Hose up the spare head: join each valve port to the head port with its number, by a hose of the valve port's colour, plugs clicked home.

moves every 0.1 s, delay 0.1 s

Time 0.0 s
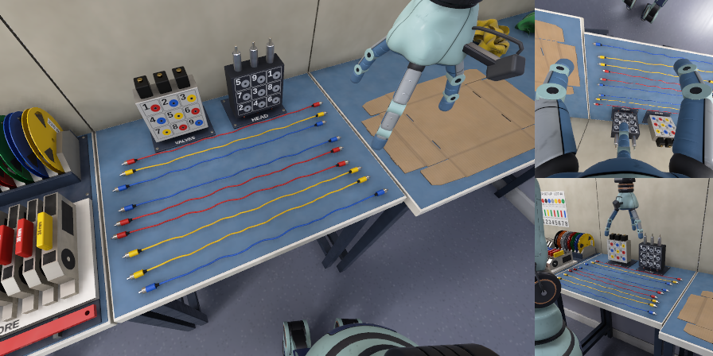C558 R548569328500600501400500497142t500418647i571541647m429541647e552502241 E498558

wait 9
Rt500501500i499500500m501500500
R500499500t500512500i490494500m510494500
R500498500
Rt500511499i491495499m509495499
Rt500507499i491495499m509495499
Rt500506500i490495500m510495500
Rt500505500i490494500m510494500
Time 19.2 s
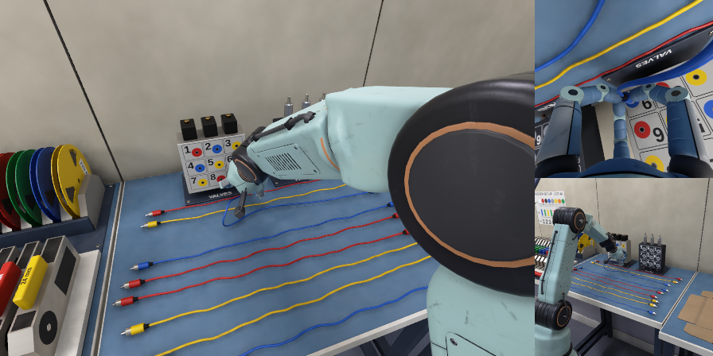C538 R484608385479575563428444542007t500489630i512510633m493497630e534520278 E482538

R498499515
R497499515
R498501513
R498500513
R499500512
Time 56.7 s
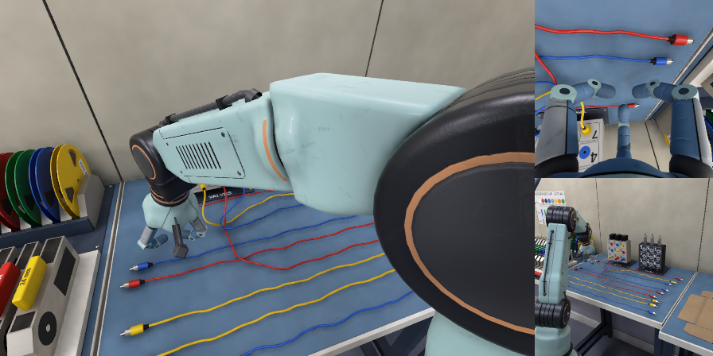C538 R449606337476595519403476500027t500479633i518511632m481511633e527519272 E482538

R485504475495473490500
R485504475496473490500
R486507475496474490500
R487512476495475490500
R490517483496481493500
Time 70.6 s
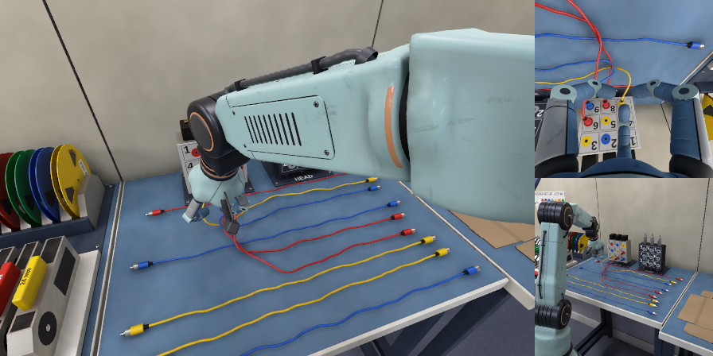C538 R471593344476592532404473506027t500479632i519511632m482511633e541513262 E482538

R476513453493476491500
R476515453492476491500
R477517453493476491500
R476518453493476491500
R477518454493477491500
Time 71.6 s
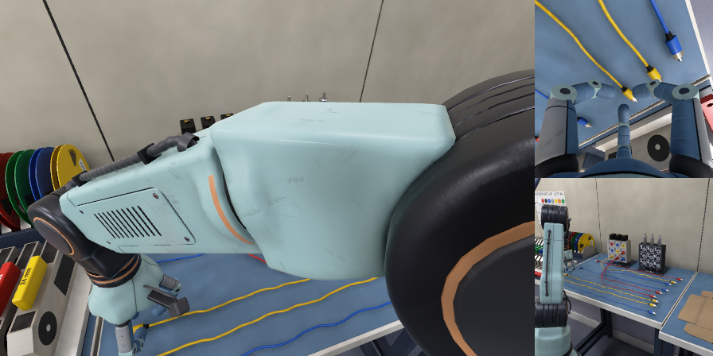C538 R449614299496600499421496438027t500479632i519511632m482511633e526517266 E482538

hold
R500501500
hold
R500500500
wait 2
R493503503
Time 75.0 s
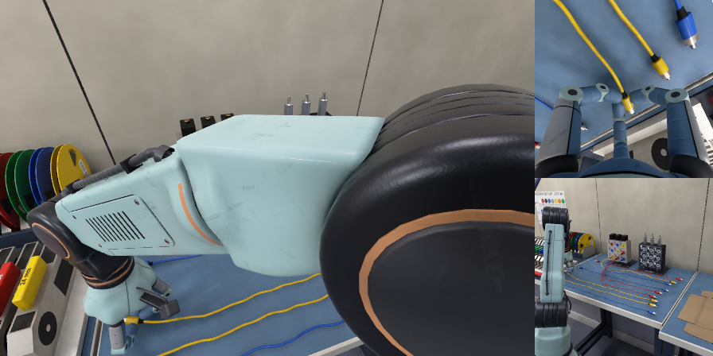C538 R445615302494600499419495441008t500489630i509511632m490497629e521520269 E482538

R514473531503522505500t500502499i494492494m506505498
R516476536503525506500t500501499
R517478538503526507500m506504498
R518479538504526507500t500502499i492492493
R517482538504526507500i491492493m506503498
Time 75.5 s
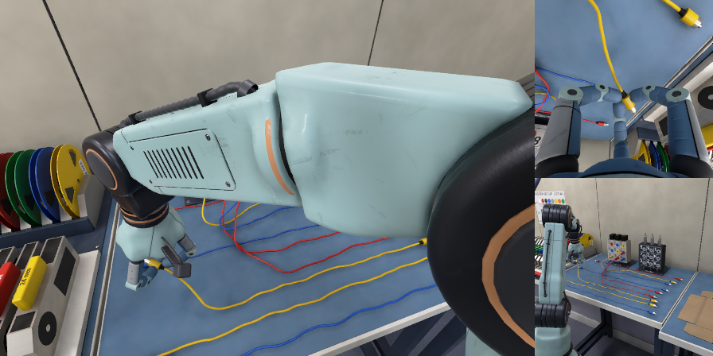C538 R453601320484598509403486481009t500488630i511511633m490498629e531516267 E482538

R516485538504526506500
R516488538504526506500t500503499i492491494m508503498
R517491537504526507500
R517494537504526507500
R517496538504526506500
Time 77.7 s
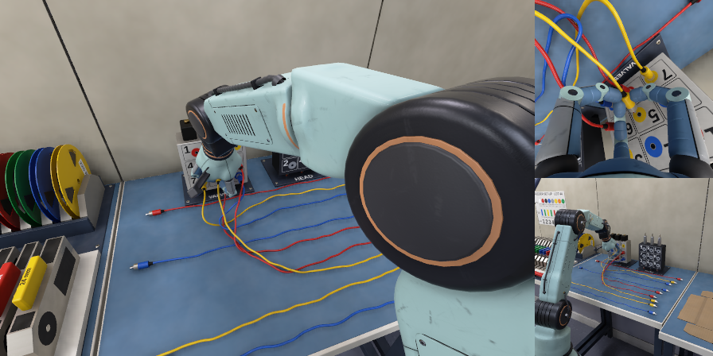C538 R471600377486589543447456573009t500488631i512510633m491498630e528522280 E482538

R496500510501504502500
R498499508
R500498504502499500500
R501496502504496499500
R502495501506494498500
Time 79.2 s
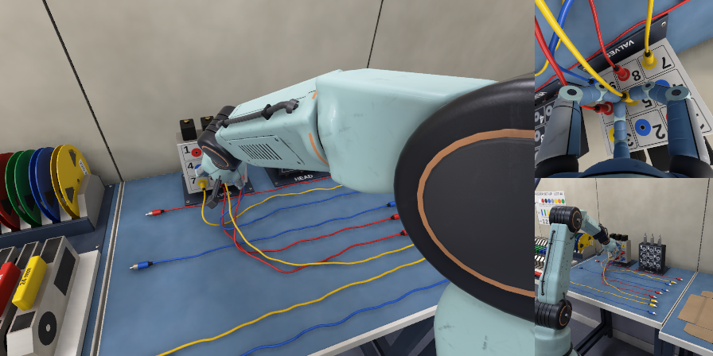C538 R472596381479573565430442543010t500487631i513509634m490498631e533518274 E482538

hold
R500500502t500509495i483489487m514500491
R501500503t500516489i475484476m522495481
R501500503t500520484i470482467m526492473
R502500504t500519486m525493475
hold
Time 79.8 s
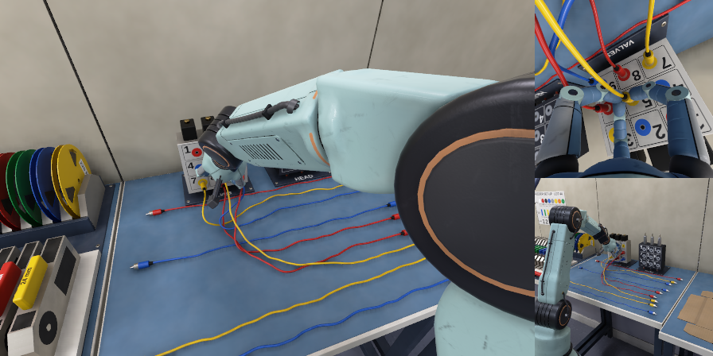C538 R473596381479573565430442542008t500489630i513509634m492497629e533518274 E482538

Rm524494476
R502500504
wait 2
R502500504
R501500504499501500500
R500500507
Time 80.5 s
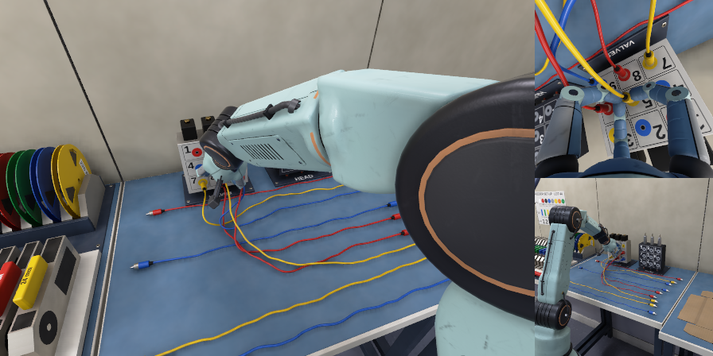C538 R473596381479573565430442542007t500490630i513510634m492497630e533518274 E482538

R500500510i470480466m525494476
R499501513
R498500515t500519486i470481468m525493475
R498500514
R499500513
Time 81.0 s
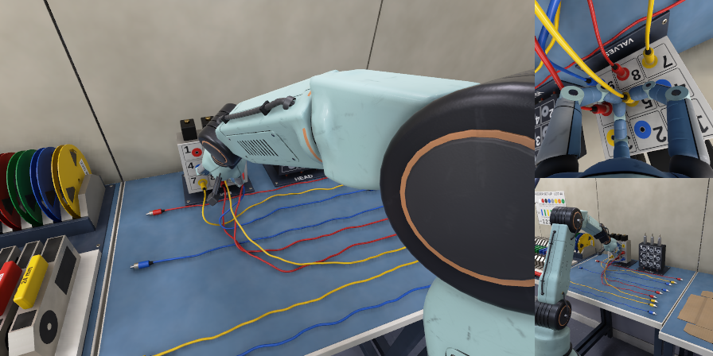C538 R472596383479574564430443543007t500489629i514509633m493497629e532519277 E482538

R499500513
R499500512
R501501507
R502501503
R503500501
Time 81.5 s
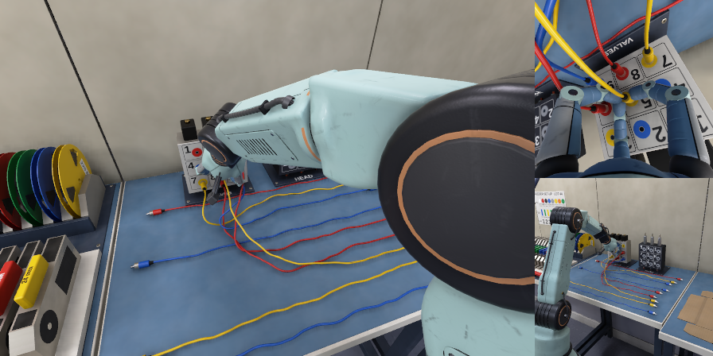C538 R472596383479574564430443543007t500489629i513509634m493497629e532519276 E482538

R503500501
R503500501
hold
Ri470480466
hold
Ri470480468
Rt500512491i476483477m518495483
Rt500499499i492492491m503504496
Rt500489503i504499498m490511502
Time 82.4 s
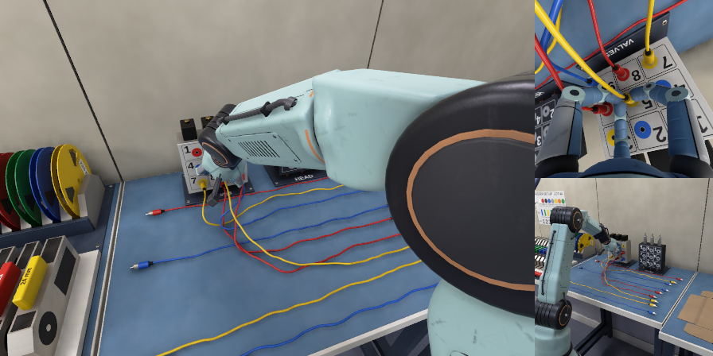C538 R472596382479574564430443543006t500491630i513510634m493498630e533519275 E482538

Rt500487503i506500498m489512503
Rt500487504i506500499m489512504
R501499501t500495501i504500499m489511505
Rt500499500m489512505
Rt500502499i500500501m489512505
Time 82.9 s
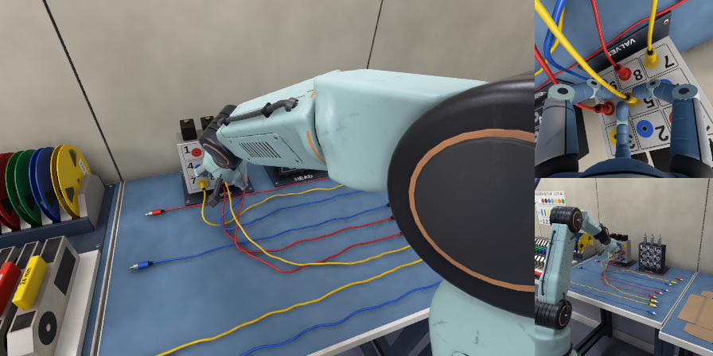C538 R473596382480573565431443543024t500477633i519511632m487505629e533519275 E482538

Ri499500501m488513506
R500499502t500501500m488513506
R500498501i499500500m487514506
R500496499498499499500m487514506
R502491491496498498500m488514506
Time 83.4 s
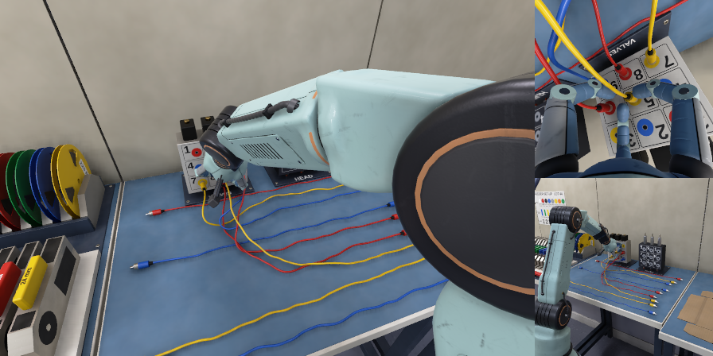C538 R473596381480573565431442543025t500479632i519511633m484508630e533518275 E482538

R503486483493497497500
R496488473491490494500
R487493467491482491500m504495499
R481498467491477490500m508491497
R477504469491475490500m508490497
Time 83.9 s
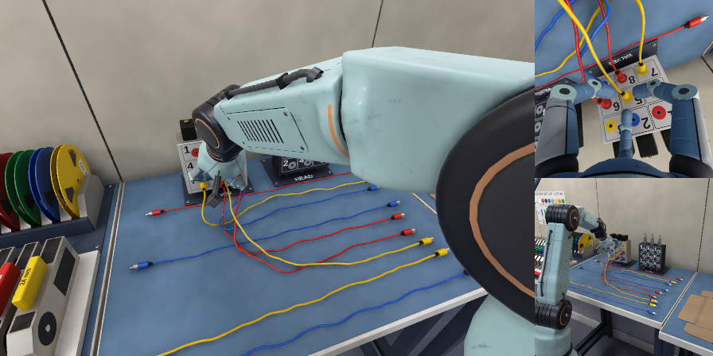C538 R471591370478582553420454538035t500479633i519511633m473520636e536516269 E482538

R475507470491474489500
R475509470492474489500m503497499
R475510470492474490500
R475512471492474490500
R475515471492474489500
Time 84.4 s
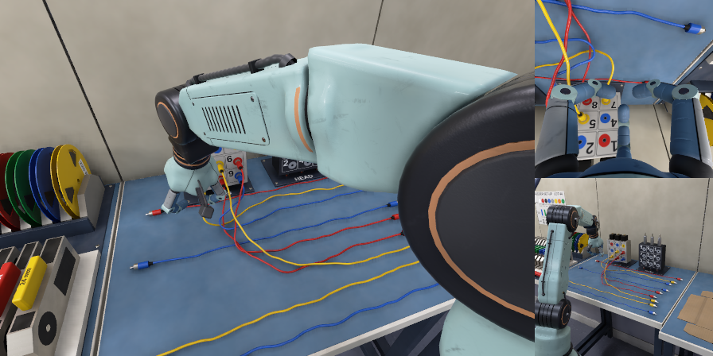C538 R457595351477594526403477496027t500479633i519511633m481511633e529519273 E482538

R475518471492474489500
R475520471492474490500
R476521472492475490500
R478524475493478491500
R482527479494482493500
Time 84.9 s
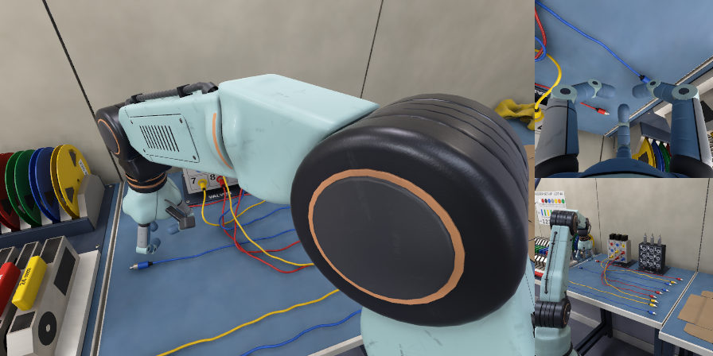C538 R445605336488599505411492455027t500479633i519511633m481511633e518525278 E482538

R490525488497490496500
R497520497499497499500
R500511500
hold
hold
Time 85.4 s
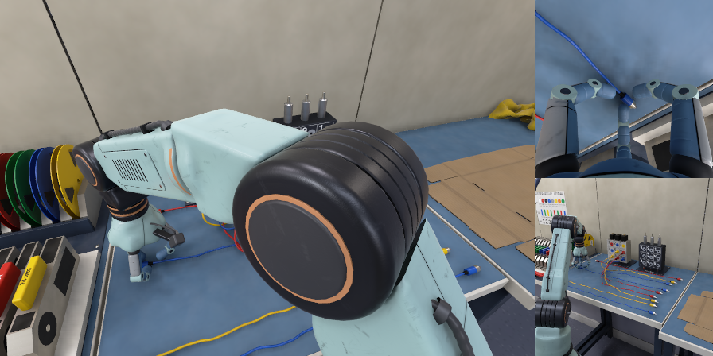C538 R440617330495600498419495441027t500479633i519511633m481511633e511530281 E482538

hold
hold
R494503503
R488506506500501500500
R488509506
R493509503500501500500
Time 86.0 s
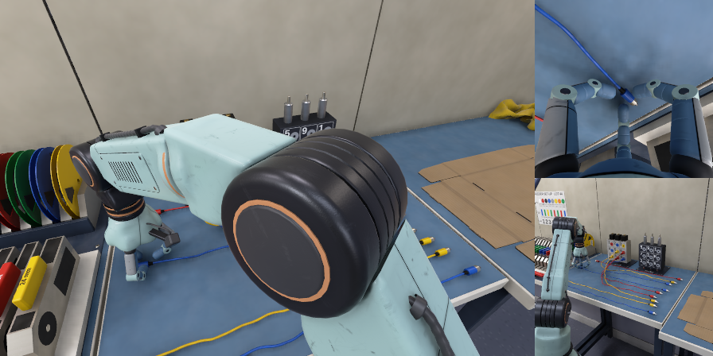C538 R436619332495600498419495442027t500479633i519511633m481511633e507534283 E482538

R498508501
R500507500
R500504500
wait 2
Rt500503501i495497500m505497500
hold
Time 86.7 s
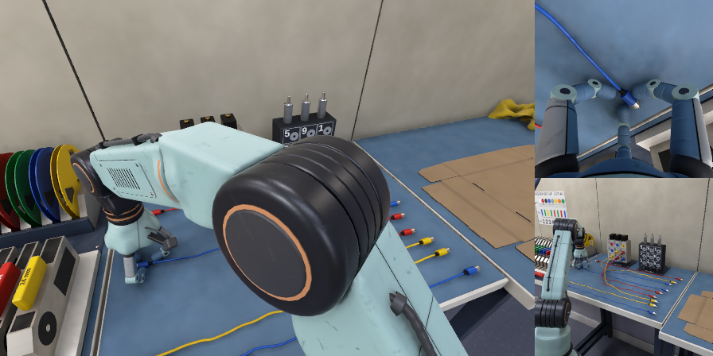C538 R435621332495600499418495442027t500479632i519511633m482511633e506535284 E482538

Rt500503501
R499503500t500503501i495497500m505497500
Rt500504500i500500499m501500499
Rt500503498i494497496m506497496
Rt500512492i482490486m518490486
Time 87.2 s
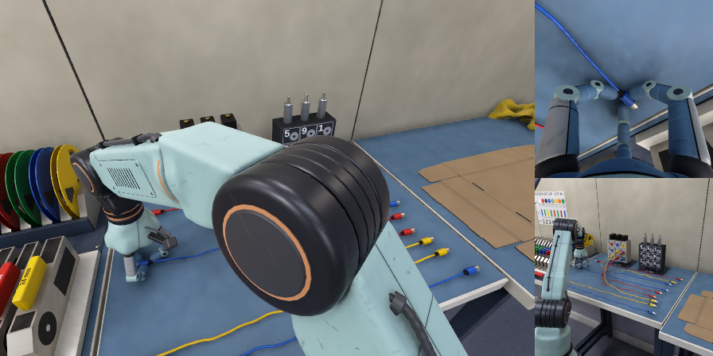C538 R435621332495600499418495442018t500483632i515508633m486508633e506535284 E482538

Rt500518487i474485476m526486476
Rt500519486i472485473m527486473
Ri472484473m524490477
Rt500516489i473482474m523493479
Rm524494479
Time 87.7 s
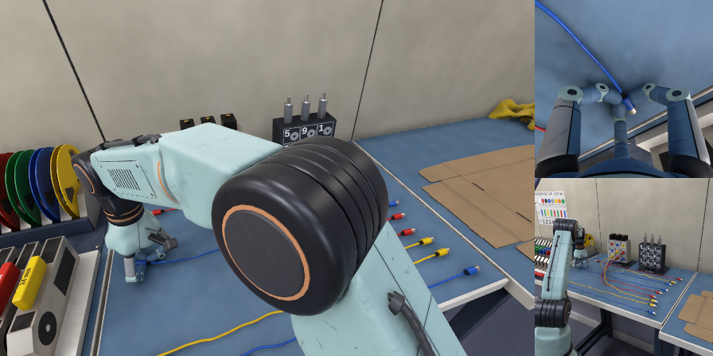C538 R435622332495600498418495442007t500489628i510510630m491498627e506535284 E482538

Rt500513492i478482479m522496484
R500496500t500510494i482484484m518498488
R500485500500501500500t500507497i486486489m514500493
R503474503501505501500t500504499i490488492m511502496
R508469509502513504500t500503499i492489493m509503497
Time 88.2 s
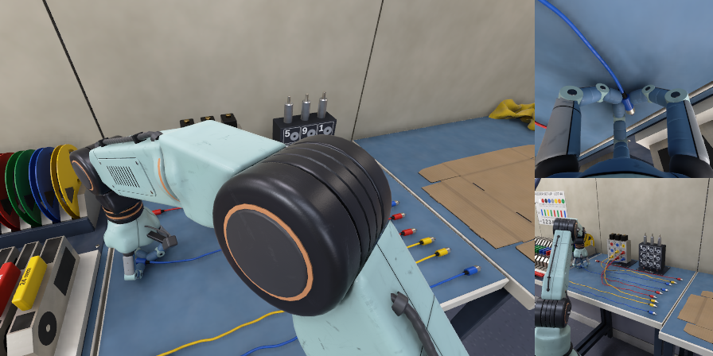C538 R436619332495600498418495443008t500489629i509511632m491497629e507534283 E482538

R513469515503521506500t500502498i492490493m508504497
R516471518503525506500t500502498i492492493m507504497
R517475519504527507500t500503498
R517478519504528507500i491492493
R517480519504527507500i490492492m508503497
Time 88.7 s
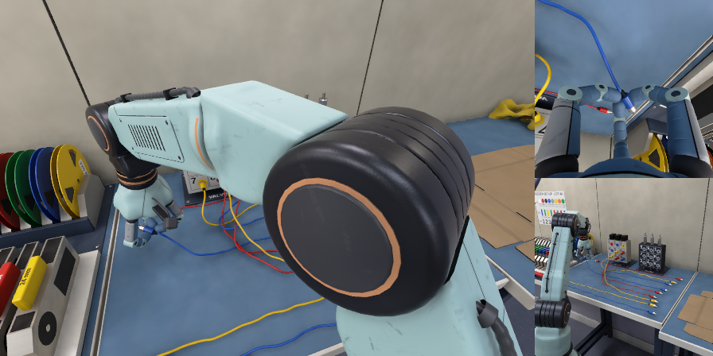C538 R442603340485599508403487478009t500487630i511510633m490498630e517526280 E482538

R517484519504527507500
R517487519504527507500
R516490519504527507500i491493493m507503498
R516494519504528507500
R516498519504528507500
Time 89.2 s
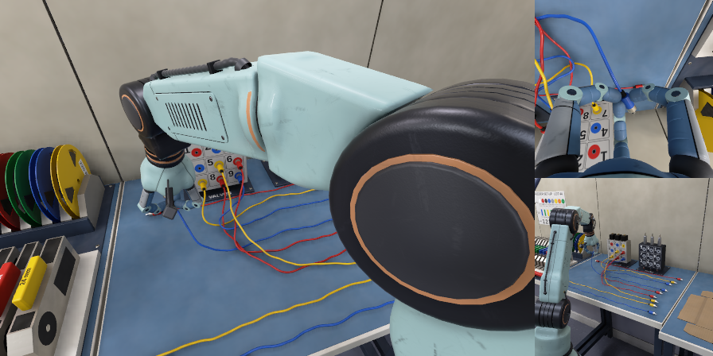C538 R452594352480594526409472532009t500488630i511511633m490498630e526521275 E482538

R515501519504527507500
R515502521504527507500
R513505523504525506500
R507510526503520505500
R502513525502513503500
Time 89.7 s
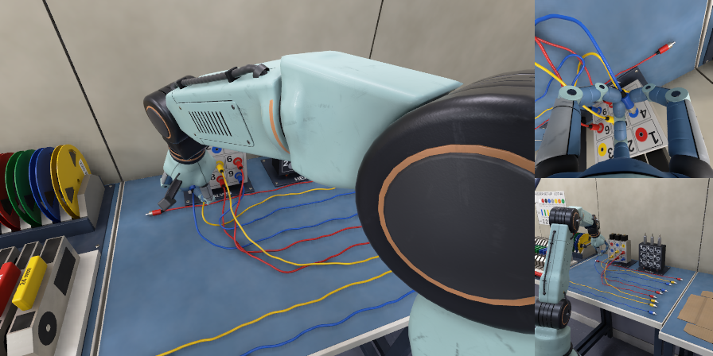C538 R460595363484590540437460566009t500488630i511511633m490498630e528520275 E482538

R499513519501506501500
R497509512
R497505506t500502499i490494493m506502497
R499502503
hold
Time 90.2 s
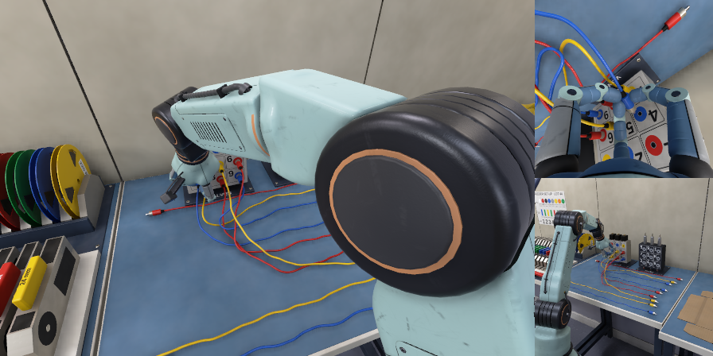C538 R460600372487589543446457572009t500488630i510511633m490498630e524525281 E482538

R500500500m506502498
hold
hold
hold
R496500504502504504500
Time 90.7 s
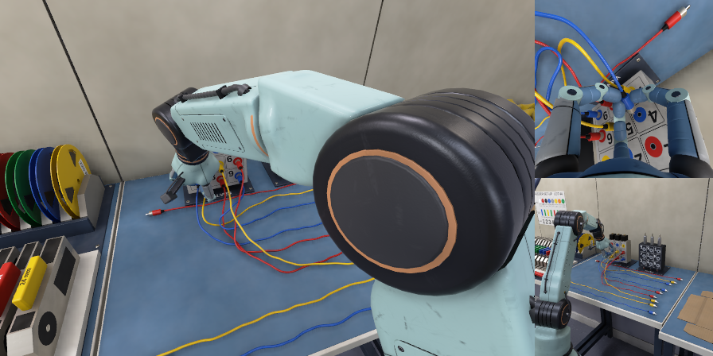C538 R460600373486589543446457572010t500488630i510511633m490498630e524525281 E482538

R493500508503508506500
R494501508502507504500
R497501507501504502500
R498500506501501501500
R499500505
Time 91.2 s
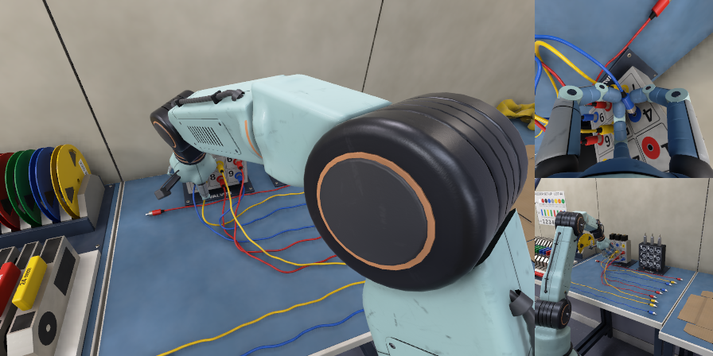C538 R457600376485587547456451575010t500488630i510511633m490498630e522526282 E482538

R500498503502498499500i491494493
R501496502503497499500
R502495501504495498500i491495494
R503495501505494497500
R503495501506494497500
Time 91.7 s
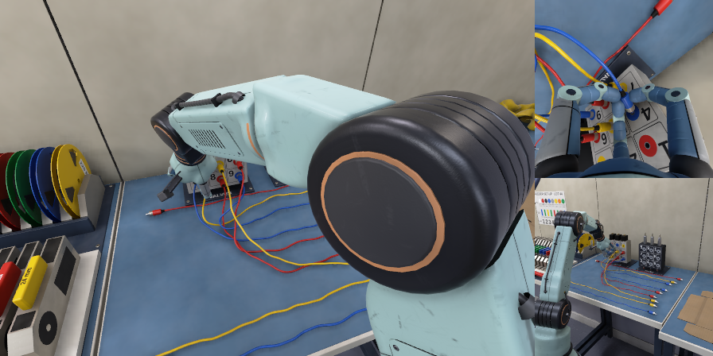C538 R457600377484585551450449570010t500487631i511510633m490497630e523525282 E482538

R503495501507493497500
R503495502507492497500
R503495502507492497500
R503494502508492496500
R503494502508492496500
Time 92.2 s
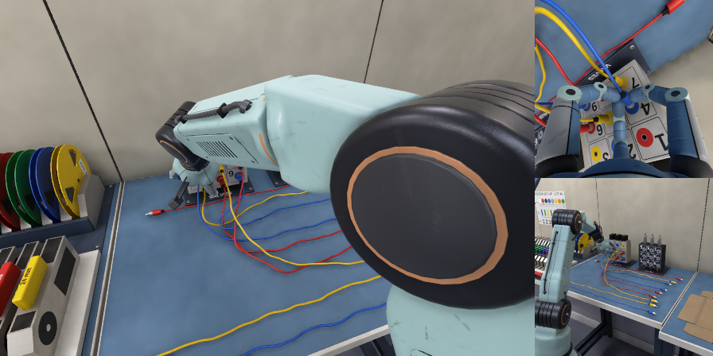C538 R459598377482578560437444554010t500486631i511510634m490497630e526522278 E482538

R503495502508492496500
R503496502507492496500
R502497502505495498500
hold
hold
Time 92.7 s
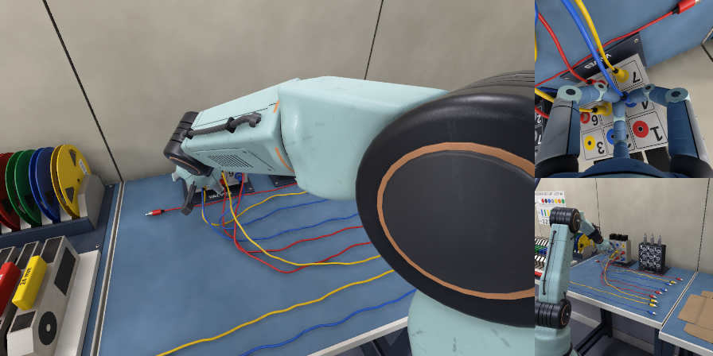C538 R460596377479573565429443541010t500486631i510511633m490497630e528520276 E482538

R500500502t500506497i488494491m507501496
R501500503t500513492i480488483m516496488
R503500504t500519486i473483471m523492477
Rt500519485i472482469m524492476
R503499504t500518486m524494476
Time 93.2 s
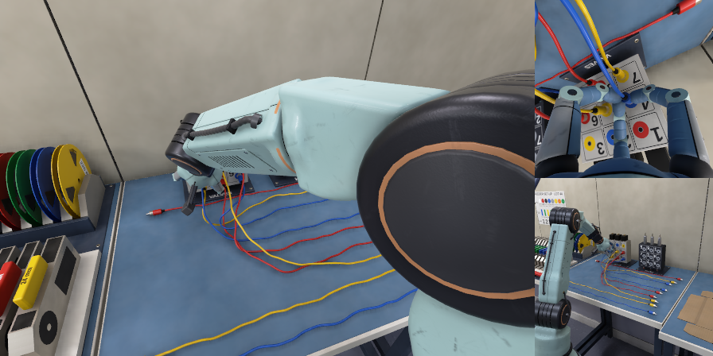C538 R460596377479573565429443541008t500489629i510512633m492497629e529520276 E482538

Rt500517487
hold
hold
R504499504499500500500
R504500504497499499500
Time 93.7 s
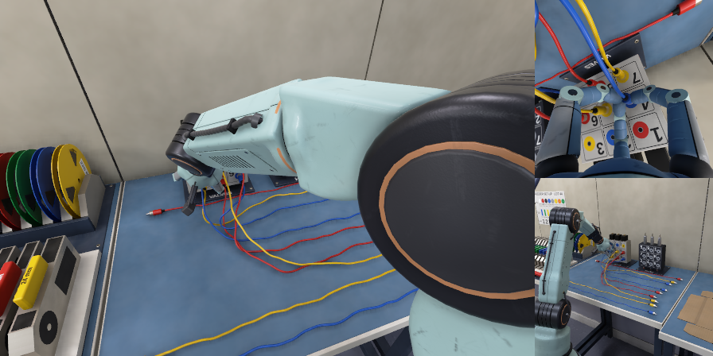C538 R460596377478573565429443541007t500489629i510513633m492497629e529520276 E482538

R502500507
R501500511
R501499513i474478470
R500500514
R500500515
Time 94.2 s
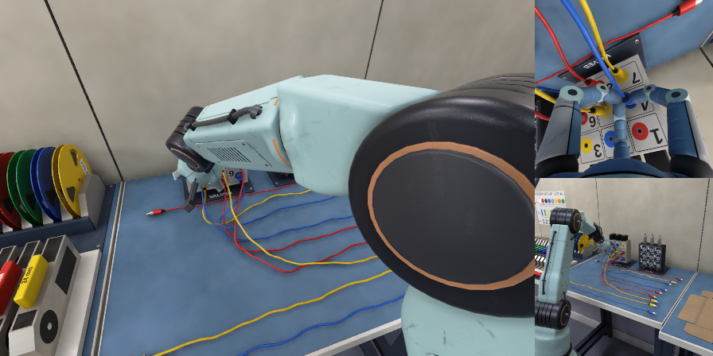C538 R460596379478574563428444541007t500489629i510512633m492497629e528521278 E482538

R500502514
R501501513
R501501512
R503501507
R504501503
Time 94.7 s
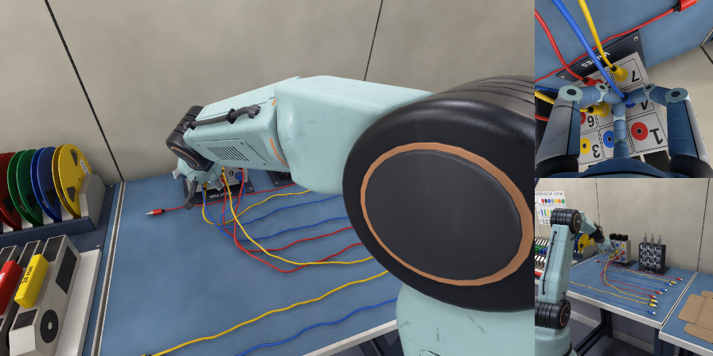C538 R460596380478574563428444541008t500488629i511511633m493496629e527521279 E482538

R505501501
R505501500
hold
hold
Rt500512491i478483478m518493483
Rt500504497i491493494m508498495
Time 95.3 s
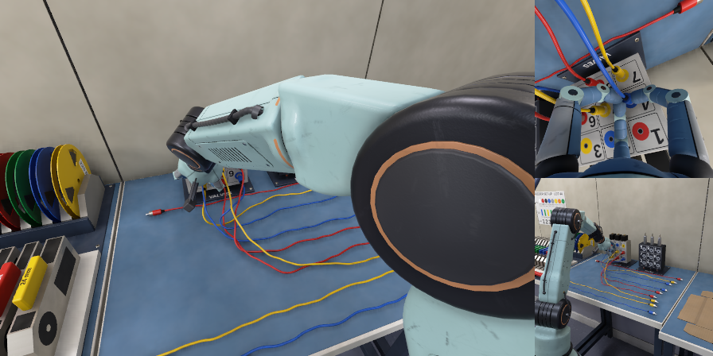C538 R460596378478574563428444541007t500490629i510513633m493497629e528521277 E482538

R504500501t500499500i501500500m499500500
Rt500497500i502501500m498502500
Rt500495500i504502500m496502500
Rt500493501i507500499m490509501
Rt500493502i507500498m491510502
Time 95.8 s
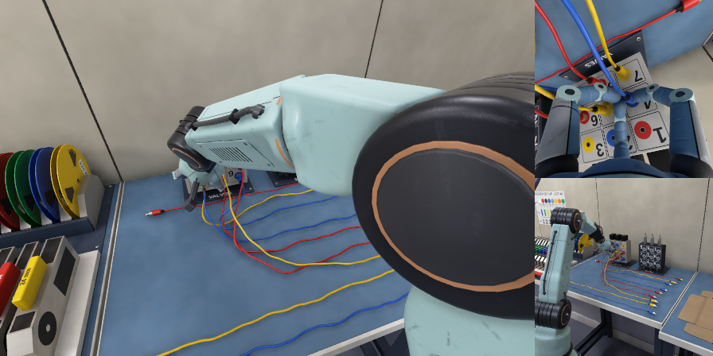C538 R461596378479575563428444541016t500484630i515515634m489500629e528521277 E482538

Rt500495502i506498498m492510503
Ri502497500m491509505
Rm490510505
Rt500499501i499497501m490511506
Rm489512506
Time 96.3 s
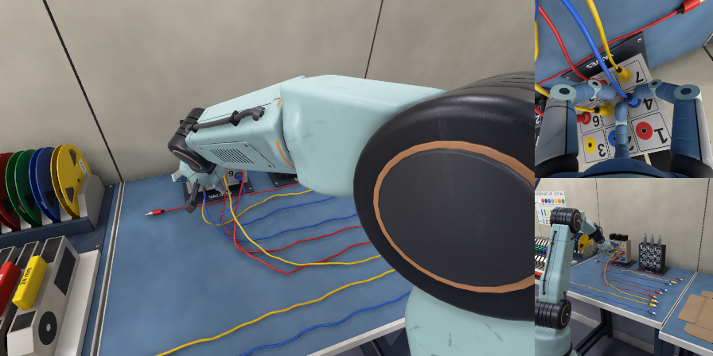C538 R461597378479574563428444542023t500479632i520512633m486503629e528521277 E482538

Ri499499500m489513507
R499498502m488514507
R500496499498500499500m488515507
R502491493496499499500m488516507
R504486485494498498500m490515505
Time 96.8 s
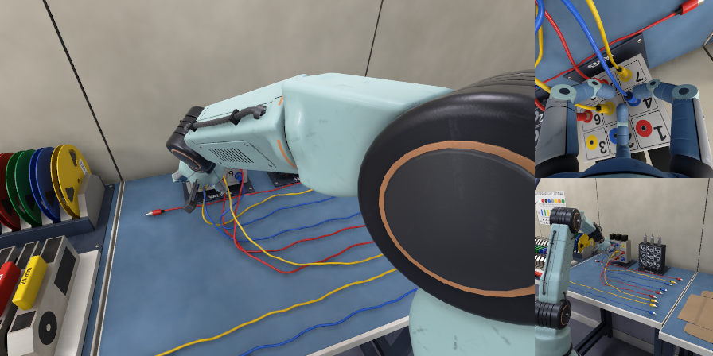C538 R462595376479576562428445543029t500478633i519511633m479512634e529520275 E482538

R505487473493494496500m493511503
R504490462492488493500m502499499
R502496453492482491500m507491497
R499503449492478491500m508490496
R498506448492475490500
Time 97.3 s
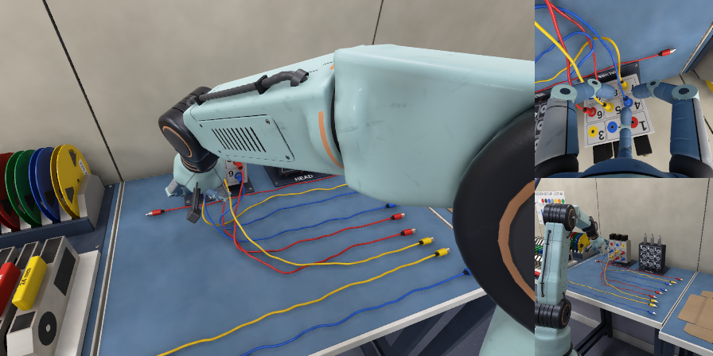C538 R463591354476586546413460529030t500478633i519511633m479514634e537514266 E482538

R498506447493474490500
R498508447493475490500
R499510448492476490500
R498512448492475490500
R498514449492475490500
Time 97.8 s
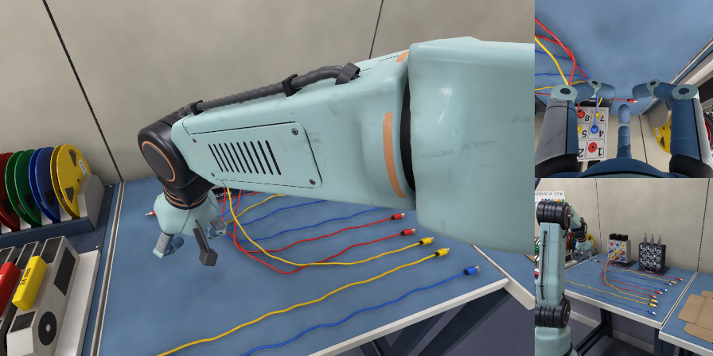C538 R462596328477594526403478493028t500479633i519511633m481511633e542512260 E482538

R498515449492476490500m500499500
R498516450493476490500
R498518450493476490500
R498519452493477491500
R498522460494481492500
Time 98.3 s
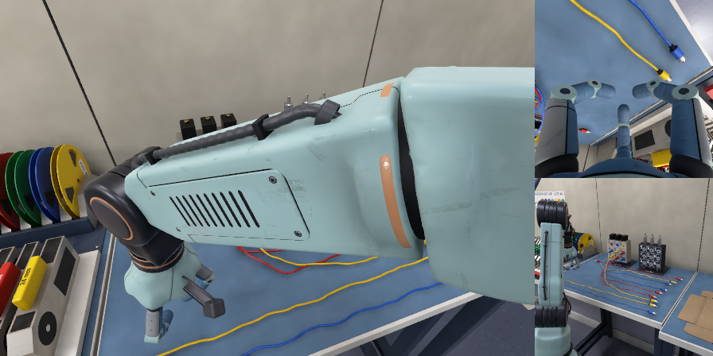C538 R461605300488599506413492452027t500479633i519511633m481511633e542512259 E482538

R498524469495486494500
R499523483497492496500
R500518495499497499500
R500511500
hold
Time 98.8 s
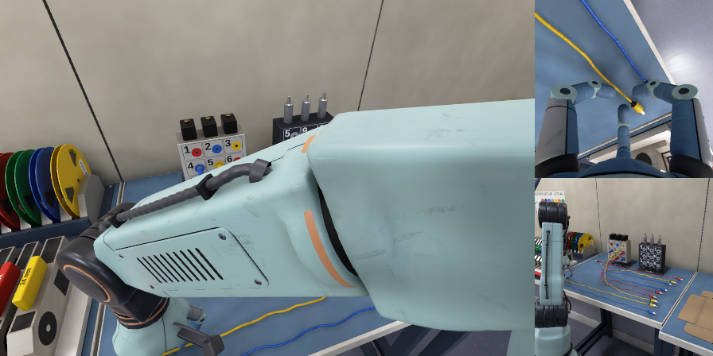C538 R461616288495600499422495437027t500479633i519511633m481510633e536513261 E482538

R500500500
hold
hold
R499505506
R497510511
R492510507
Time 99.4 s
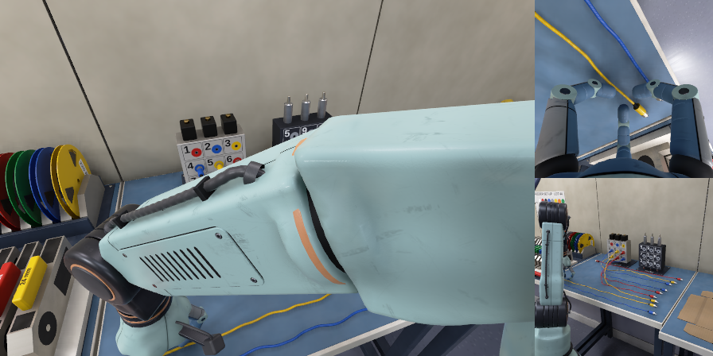C538 R460618290495600499422495437027t500479633i519511633m481510633e535514262 E482538

R488506499
R486503495500499500500
R484501494
R483501494
R484500494
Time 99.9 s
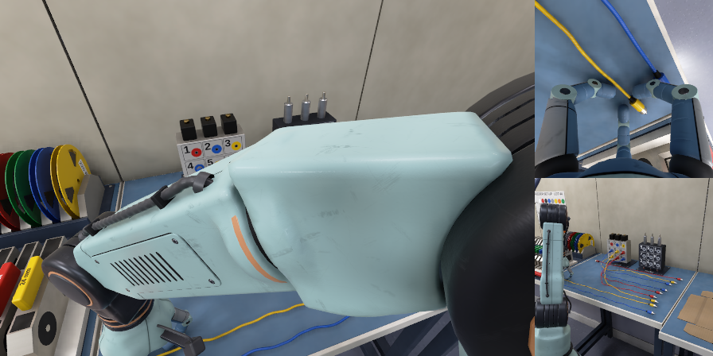C538 R453620289495600498423495437027t500479633i519511633m481510633e529516264 E482538

R485500495
R488500496
R496501498
R503502501
R504503502
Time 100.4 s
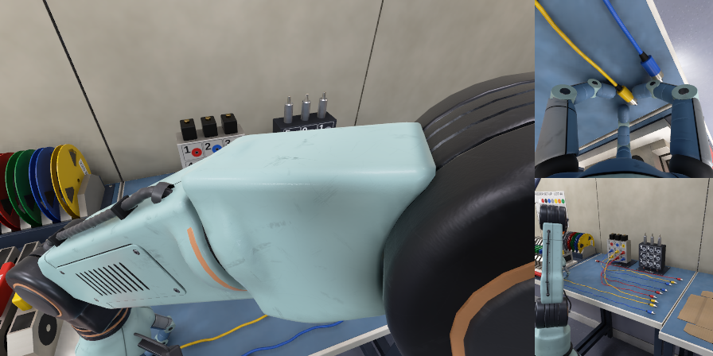C538 R448621288495600498423495437027t500479633i518511633m481510633e524517265 E482538

R503504501
hold
hold
Rt500503501i496497500m504498500
hold
